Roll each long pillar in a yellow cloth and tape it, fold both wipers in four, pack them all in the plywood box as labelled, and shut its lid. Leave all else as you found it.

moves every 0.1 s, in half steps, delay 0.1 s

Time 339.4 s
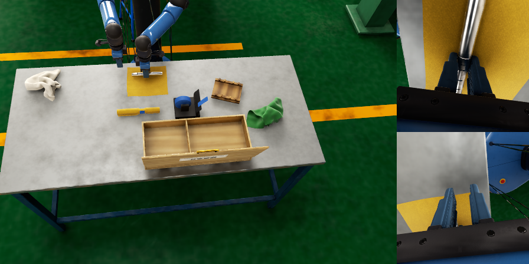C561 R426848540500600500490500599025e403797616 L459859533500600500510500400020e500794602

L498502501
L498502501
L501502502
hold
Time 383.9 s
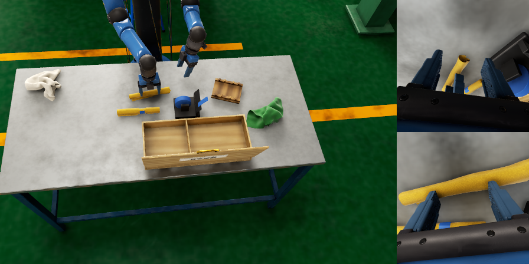C561 R466856502500600500598500522078e426796570 L508836523474595483553499415059e515804609

L524482480499472507496
L528482480505474509500
L530482479511478512496
L534482475512478514500
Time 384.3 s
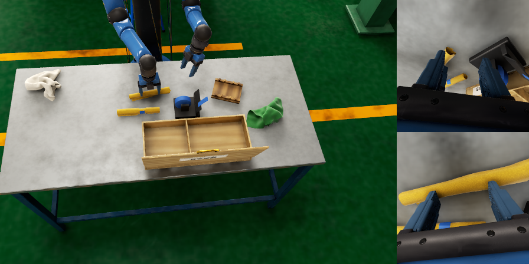C561 R466856502500600500598500522078e426796570 L514832519472593479569505428051e517803604

L539484472512476514496
L544484472513478516500
L546482468513478516496
L547482465512478514500
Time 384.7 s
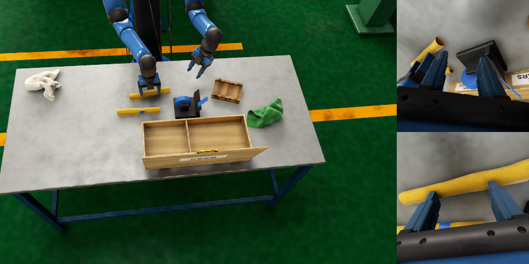C561 R466856502500600500598500522078e426796570 L523828513464592482579520442043e522800594

L545484462512478514496
L544486463512476514500
L539488463512476514496
L534490461512478514500
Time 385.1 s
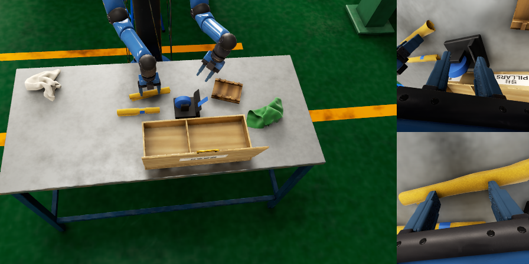C561 R466856502500600500598500522078e426796571 L533825505457589484585534459035e529794584

L527492462512478514497
L521496464514478513500
L517500464515480515500
L513502461513482516500
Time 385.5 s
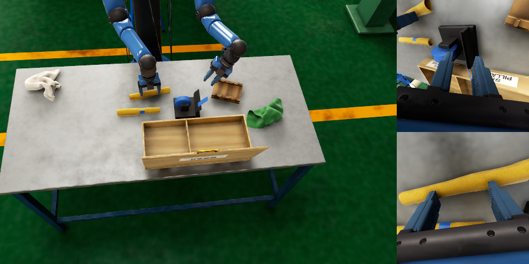C561 R466856502500600500598500522078e426796571 L538824497450585485586547478032e535788575

L510504460516482516495
L507508458516480516500
L505508459515482515500
L503508464511486512500
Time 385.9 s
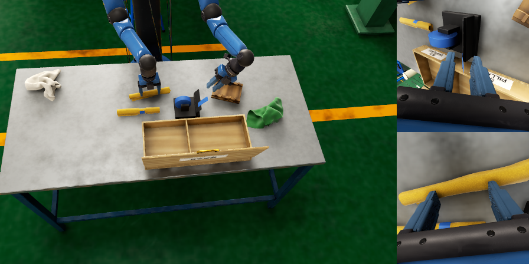C561 R467856502500600500598500522078e426796571 L540825488441580487580559496027e541779566

L502506474507490510500
L501504488505494504500
hold
hold
